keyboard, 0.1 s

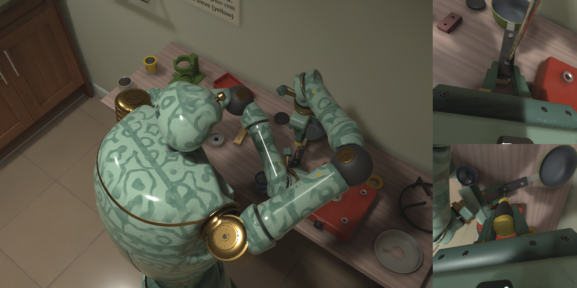R 213 1088 832, 1 100 1, 49 -1 87, 28. L 208 1255 823, 31 61 73, 92 0 -39, 25. Base. Camera 1308, -3 81 59, 100 4 0

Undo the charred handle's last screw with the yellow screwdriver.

R> e12 x27 L> x25
